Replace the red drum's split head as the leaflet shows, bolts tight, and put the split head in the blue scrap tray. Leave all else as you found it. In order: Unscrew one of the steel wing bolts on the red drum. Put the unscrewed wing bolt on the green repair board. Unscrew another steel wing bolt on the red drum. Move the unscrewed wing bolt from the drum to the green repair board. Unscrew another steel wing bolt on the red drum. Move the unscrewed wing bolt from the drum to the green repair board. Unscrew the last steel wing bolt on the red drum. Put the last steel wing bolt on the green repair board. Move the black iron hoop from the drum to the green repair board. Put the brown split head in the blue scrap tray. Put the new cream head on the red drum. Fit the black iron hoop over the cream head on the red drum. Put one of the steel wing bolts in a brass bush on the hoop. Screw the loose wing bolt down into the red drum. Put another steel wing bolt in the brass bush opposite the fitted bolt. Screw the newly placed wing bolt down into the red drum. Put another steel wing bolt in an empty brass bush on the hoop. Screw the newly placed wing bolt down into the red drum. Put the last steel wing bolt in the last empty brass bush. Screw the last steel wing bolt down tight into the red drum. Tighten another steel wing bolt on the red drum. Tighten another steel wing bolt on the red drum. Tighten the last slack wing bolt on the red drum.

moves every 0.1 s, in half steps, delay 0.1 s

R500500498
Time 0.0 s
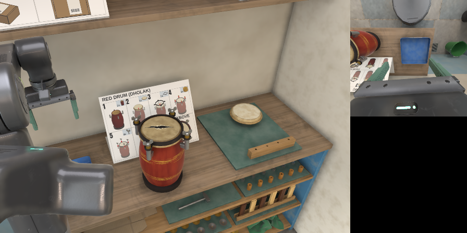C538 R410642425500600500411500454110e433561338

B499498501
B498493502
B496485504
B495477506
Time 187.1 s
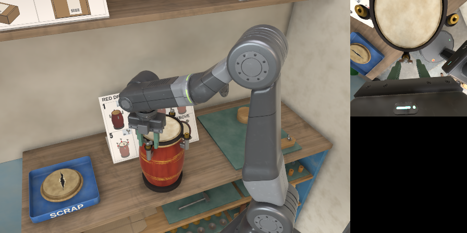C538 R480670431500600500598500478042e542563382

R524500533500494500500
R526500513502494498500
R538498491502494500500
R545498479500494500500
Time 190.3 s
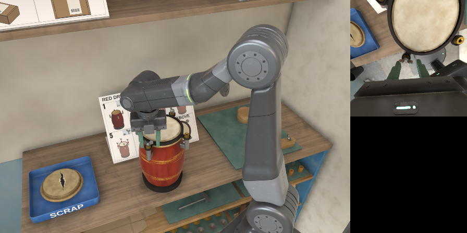C538 R480670432500600500599501515042e542563382

R511500539500494500500
R520500520500494500500
R538498504502494500500
R550498496502494500500
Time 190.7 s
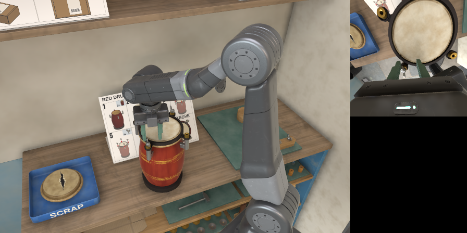C538 R483670439499600500598501519042e542564384

R538498481500494500500
R514500470500494500500
R502500458500494500500
R502500451500494500500
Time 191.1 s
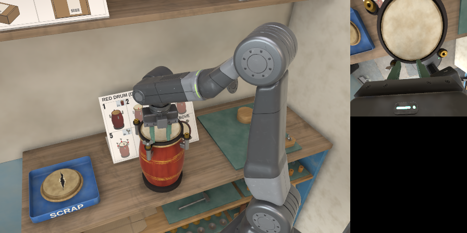C538 R489670435499600500597501523042e547562381

R496498460500494500500
R484498478500494500500
R465500493498494500500
R453500503498494500500
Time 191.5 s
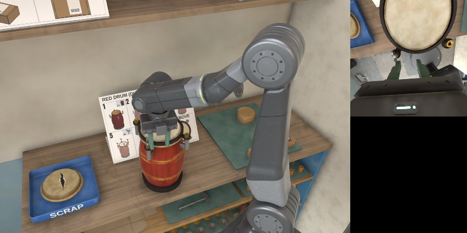C538 R487670428500600500596500528042e547562379

R464500515500494500500
R484500529500494500500
R493500544500494502500
R494500548500494502500
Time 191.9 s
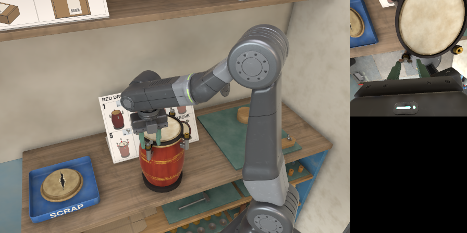C538 R480670432500600500595500532042e541564383

R503500537
R511498515
R502498478
R487498453
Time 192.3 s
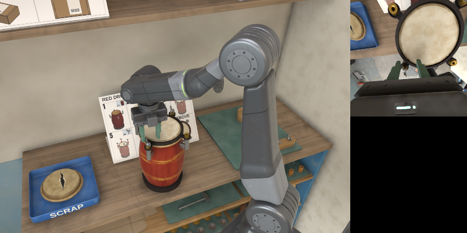C538 R481670438499600499594501534042e540564384

R485498462
hold
R502500498500500500500
hold
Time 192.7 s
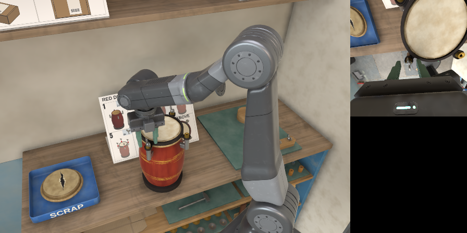C538 R478670432500600500594500534042e541564382

hold
hold
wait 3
R502484500500500500497
R502470500500500500488
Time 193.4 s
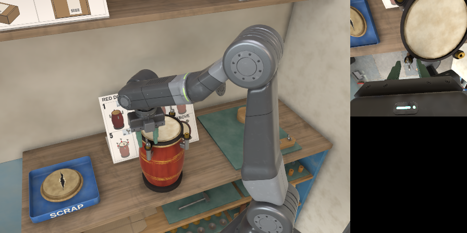C538 R478669432500600500594500534042e541564382

R502466498
R504472499500500500492
R519476506500502500500
R542478517500510500500
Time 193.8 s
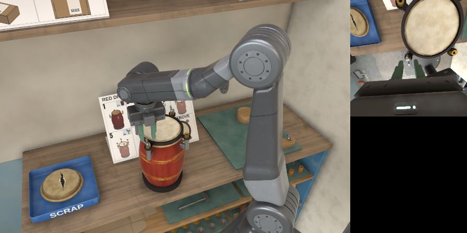C538 R480663432500600500594500534028e545562381

R578488530500534500500
R606498542500560500500
R621504549500576500500
R622510551500582500500
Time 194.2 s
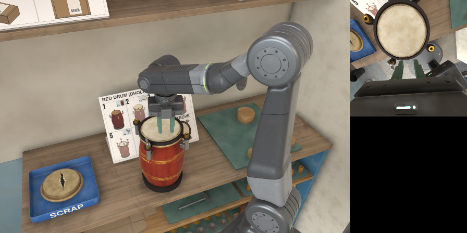C538 R500662441499600500600501495028e555561379

R620518551500584498500
R620524553500586498500
R618530552500584498500
R616538550500582498500
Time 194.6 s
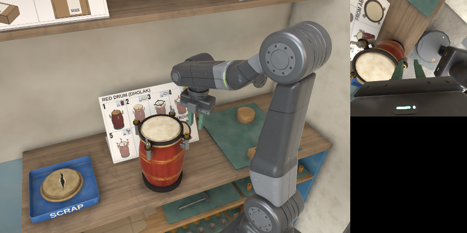C538 R526667453499600500577501437028e559560381

R614544550501580496500
R614548552501580496500
R612550551502578498500
R610554551502576498500
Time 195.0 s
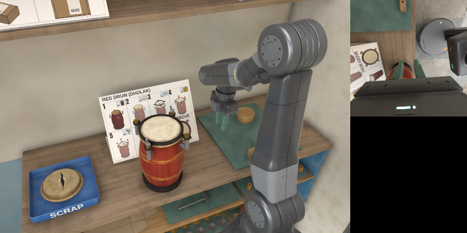C538 R550677464499600500528500404028e560562391

R611556549500576498500
R610558551500576498500
R608558550500574498500
R607560548500574498500
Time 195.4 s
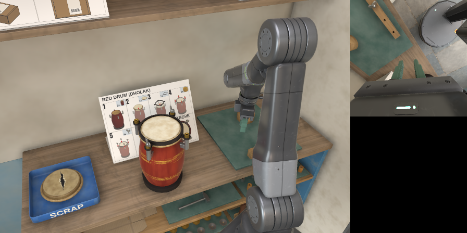C538 R574689475499600500472500404028e565567409

R609562548500576498500
R608562550500576498500
R607562548500574498500
R605562548501572496500
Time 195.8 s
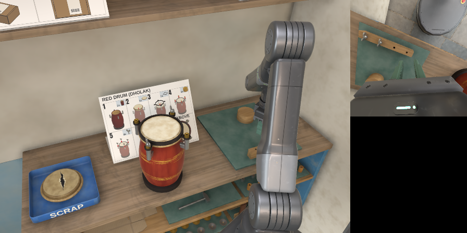C538 R597703486499600499425499434028e575577427

R599558545501568496500
R588554540502562498500
R571546533502550498500
R553538523500536498500
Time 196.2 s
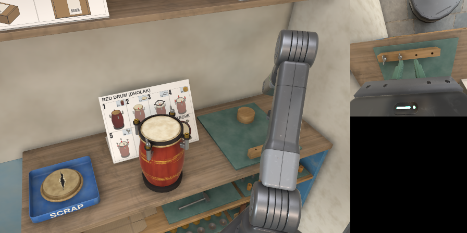C538 R616715495500600500404500473028e586588439

R528530512500520500500
R507522504
R500512500
R498502498
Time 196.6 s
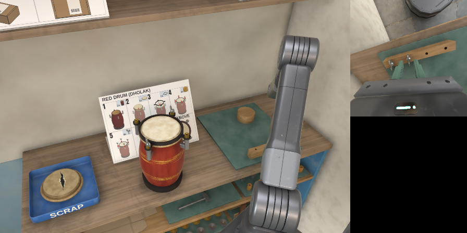C538 R620720497500600499402500482028e589592443

hold
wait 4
R498498498
R496498497
hold
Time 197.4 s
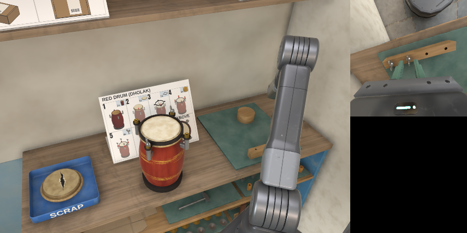C538 R620720496500600500402500482028e588592443

hold
hold
R500514500500490500500
R502530500500480500500
R502534500500484500500
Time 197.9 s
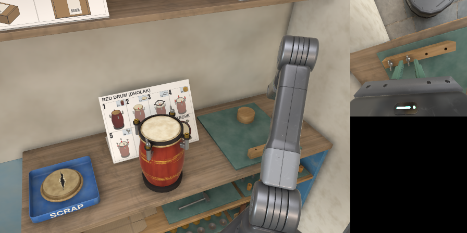C538 R620722497500600499403500477028e589594445

R500526500
R498512498
hold
hold
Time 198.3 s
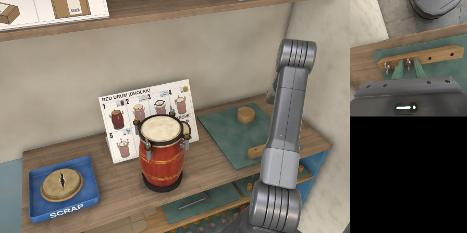C538 R620727497500600499404500472028e589596447

R500500498500500498472
hold
R498498498
hold
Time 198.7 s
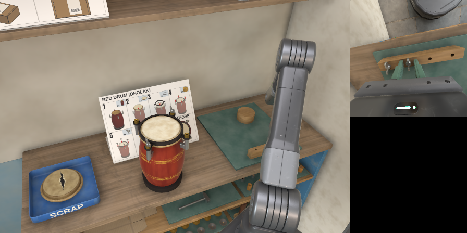C538 R620727497501600499404501472028e589596447

hold
hold
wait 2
R500486500
R500472500
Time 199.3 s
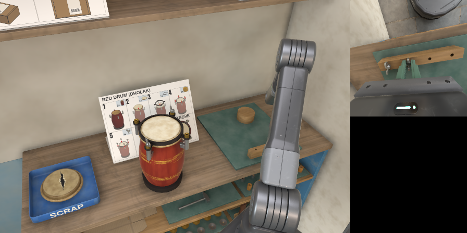C538 R620727497501600499404501472012e589595446

R498462498
R498458498
R495454497
R483450494
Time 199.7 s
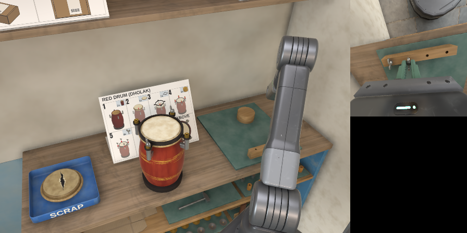C538 R620718497501600500404501472012e588590442

R449440490500496500500
R416428483500494502500
R400422480500494500500
R396422479500494500500
